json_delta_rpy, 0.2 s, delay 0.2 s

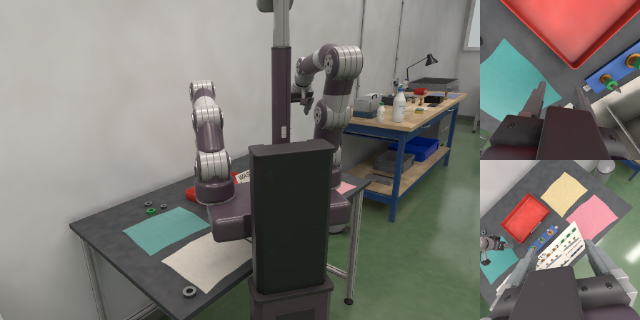R 350 -189 468, 54 1 -84, 0 -100 -1, 94. L 440 183 122, -1 0 -100, -31 -95 1, 54. Base. Camera -941 287 761, 92 -17 -34, -20 -98 -4

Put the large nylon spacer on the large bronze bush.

{"right": {"position": {"x": 0.1, "y": 0.4, "z": 0.0}}, "left": {"position": {"x": 9.7, "y": 36.1, "z": -0.6}, "rotation": {"roll": 0.2, "pitch": 0.4, "yaw": 6.4}}}
